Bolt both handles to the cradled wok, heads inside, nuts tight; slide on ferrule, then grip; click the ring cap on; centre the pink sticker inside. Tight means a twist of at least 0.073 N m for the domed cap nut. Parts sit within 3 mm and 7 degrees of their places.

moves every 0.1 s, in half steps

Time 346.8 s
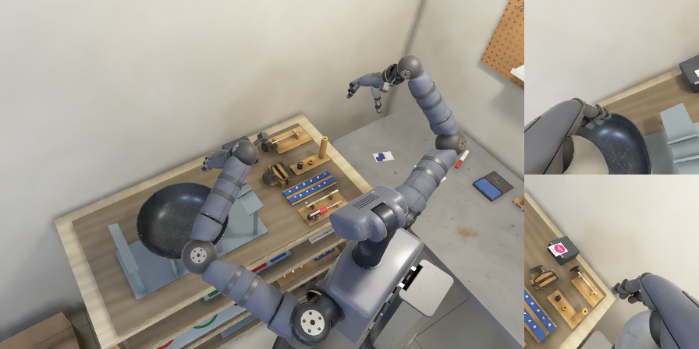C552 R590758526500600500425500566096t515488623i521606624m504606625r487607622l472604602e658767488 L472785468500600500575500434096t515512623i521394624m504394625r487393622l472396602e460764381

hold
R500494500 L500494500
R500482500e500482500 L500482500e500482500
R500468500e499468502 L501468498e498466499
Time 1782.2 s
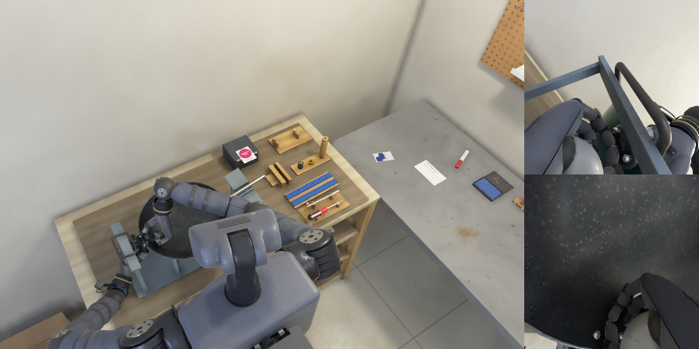C552 R405833431428552454560580497000t517535606i519554608m507545567r490541559l478541554e499798435 L404834433580463548551500414000t518463607i519445608m507456568r490459560l478459555e374800333

R503502503574454544500t499497500i499502500
R503502503576452545500t500496500i500504499
R502500501571456543500
R501500498548470530500t500499500i499505500m500500502r500500501l500500501
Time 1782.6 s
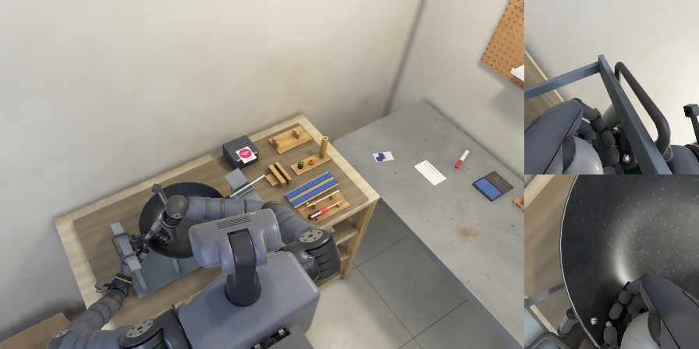C552 R405834432426552458525580555004t517532606i519558607m507545567r490541559l478541554e512801439 L404834433580463548551500414000t518463607i519445608m507456568r490459560l478459555e374800333

R497500497522486514500t500501500m500499504r500499503l501499503e519502506
R496502498507496503500t501501500m500499505r500498503l501498503
R498502499502500501500t501501500r500499503l501499503
hold
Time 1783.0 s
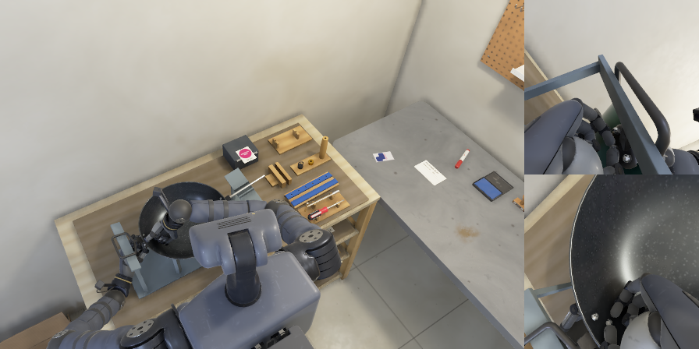C552 R405834432425552458519577561003t517533606i518560607m507543572r490540563l479539557e515801440 L404834433580463548551500414000t518463607i519445608m507456568r490459560l478459555e374800333

Rt500500501r500501501
Ri500501501
hold
hold
hold
hold
hold
hold
hold
Ri499501501
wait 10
Ri499501502
hold
hold
Ri499502501
hold
hold
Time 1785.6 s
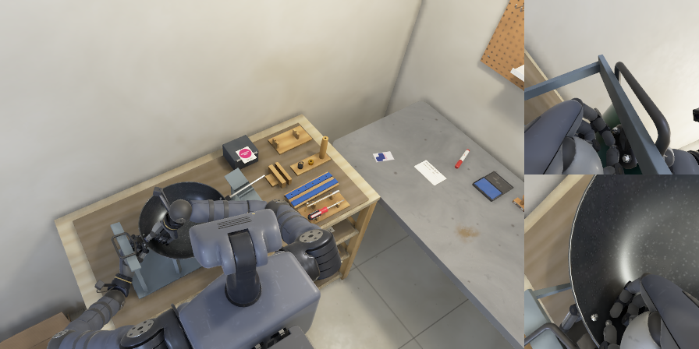C552 R405834432425552459519577561003t517533607i518560608m507543572r490540564l479539558e515801440 L404834433580463548551500414000t518463607i519445608m507456568r490459560l478459555e374800333

hold
Rt499499500
hold
hold
Ri499503501
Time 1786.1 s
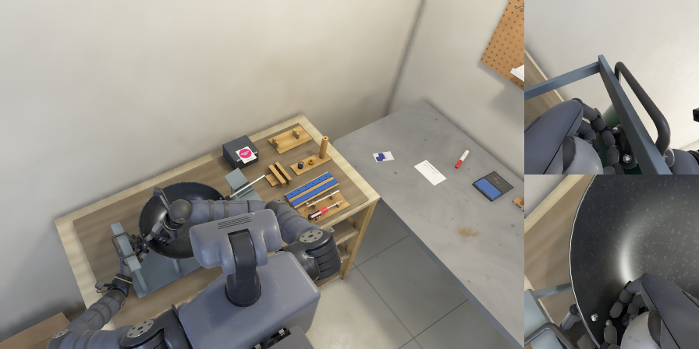C552 R405834432425552459520577561004t517533606i518560608m507543572r490540564l479539558e515801440 L404834433580463548551500414000t518463607i519445608m507456568r490459560l478459555e374800333

hold
hold
Rt501500500
hold
hold
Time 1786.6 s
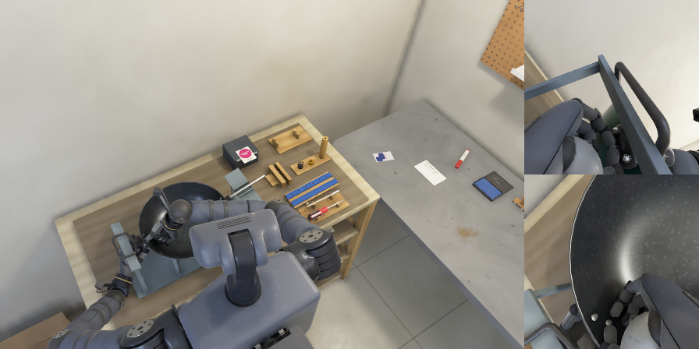C552 R405834432425552458519577561004t517533606i518561608m507543572r490540564l479539558e515801440 L404834433580463548551500414000t518463607i519445608m507456568r490459560l478459555e374800333

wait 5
Ri499502501
Rt499500500
hold
hold
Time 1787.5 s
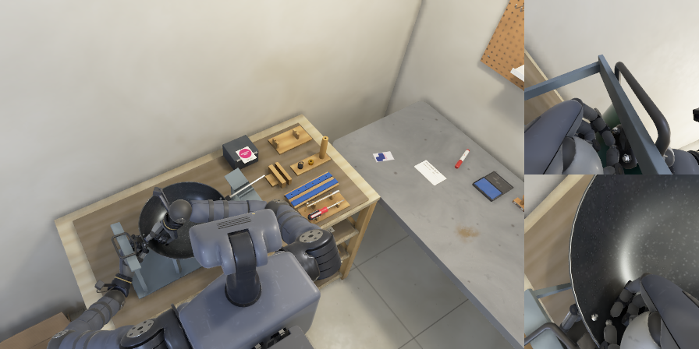C552 R405834432425552459519577561004t517533606i518561608m507543572r490540564l479539558e515801440 L404834433580463548551500414000t518463607i519445608m507456568r490459560l478459555e374800333

hold
hold
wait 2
Ri499501502
hold
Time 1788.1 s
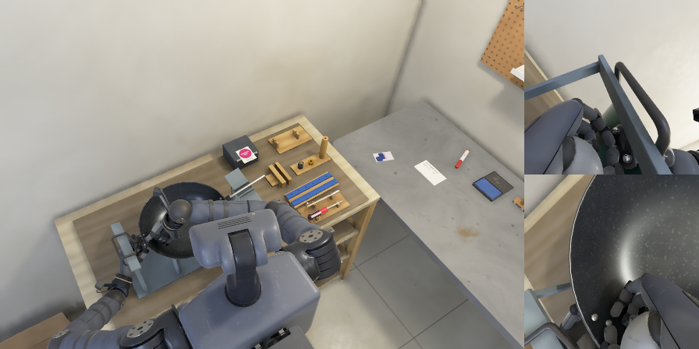C552 R405834432425552459520577561003t517533606i518560608m507543572r490540564l479539558e515801440 L404834433580463548551500414000t518463607i519445608m507456568r490459560l478459555e374800333

Rt501500500
hold
hold
hold
Ri499502501
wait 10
Ri499502501
Rt500505500i501496500m499500502r500500502l500500502
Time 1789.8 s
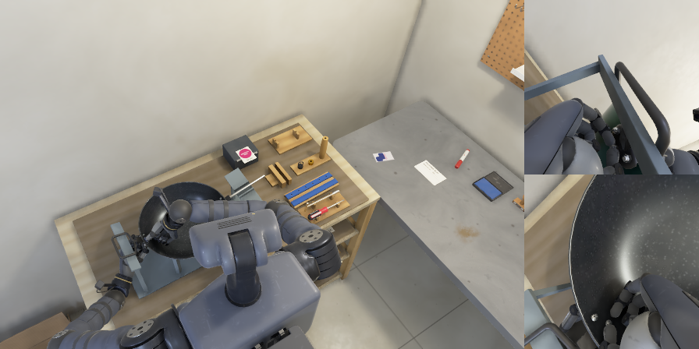C552 R405834432425552459520577561003t518533606i518560608m507543572r490540564l479539558e515801440 L404834433580463548551500414000t518463607i519445608m507456568r490459560l478459555e374800333

Ri501495500
Rr500500502
Rt500498500i500495500m500500501
Ri500495500
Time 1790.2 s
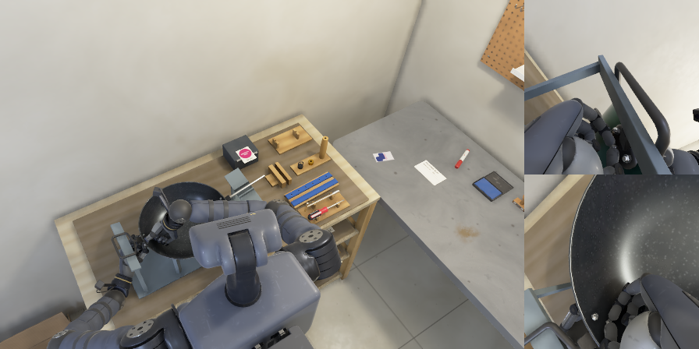C552 R405834432425552458519577561000t518535606i519555608m506543574r490540566l478539560e515801440 L404834433580463548551500414000t518463607i519445608m507456568r490459560l478459555e374800333

Rt500499499i500499499
Rt500503498i500499498m500500498r500500498l501500498
Rt501506497i501497497m500500497r500500497
Rm500500497l501500497
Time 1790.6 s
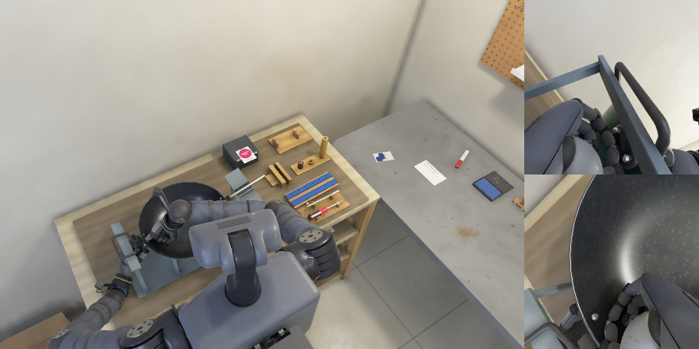C552 R405834432425552458519577561000t518535605i519555607m506543572r490540564l479539558e515801440 L404834433580463548551500414000t518463607i519445608m507456568r490459560l478459555e374800333

Ri501494497m500500497r500500497
Rm500500497r500500497l501500497
Rt500506498m500500497
Rm500500497r500500497l500500498
